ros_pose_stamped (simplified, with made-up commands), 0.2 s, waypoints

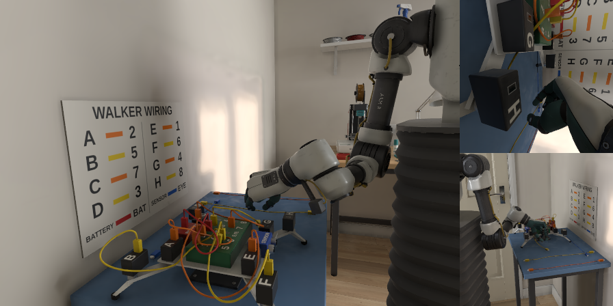R 316 -428 60, -48 -50 -72, 72 -69 0, 9, tips 15 30 124, 16 63 125, 6 44 74, -10 40 66, -22 40 59. Base. Camera 883 -24 324, -74 -65 -16, -66 75 -4
pose: {position: {x: 0.3156, y: -0.4276, z: 0.0602}, orientation: {x: 0.852, y: 0.364, z: -0.346, w: 0.149}}
gripper: {position: 0.0088}
thumb: {thumb_x: 0.0151, thumb_y: 0.0297, thumb_z: 0.1242}
index: {index_x: 0.0156, index_y: 0.0631, index_z: 0.1253}
middle: {middle_x: 0.0062, middle_y: 0.0438, middle_z: 0.0745}
ring: {ring_x: -0.0101, ring_y: 0.0398, ring_z: 0.0664}
little: {little_x: -0.0219, little_y: 0.0396, little_z: 0.0591}
base: {forward: 0.0000, left: 0.0000, turn_left: 0.000}

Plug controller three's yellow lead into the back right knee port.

pose: {position: {x: 0.3144, y: -0.4290, z: 0.0541}, orientation: {x: 0.856, y: 0.354, z: -0.347, w: 0.144}}
gripper: {position: 0.0089}
thumb: {thumb_x: 0.0152, thumb_y: 0.0293, thumb_z: 0.1242}
index: {index_x: 0.0155, index_y: 0.0635, index_z: 0.1254}
middle: {middle_x: 0.0060, middle_y: 0.0438, middle_z: 0.0738}
ring: {ring_x: -0.0102, ring_y: 0.0398, ring_z: 0.0665}
little: {little_x: -0.0216, little_y: 0.0397, little_z: 0.0583}
base: {forward: -0.0002, left: 0.0000, turn_left: 0.000}
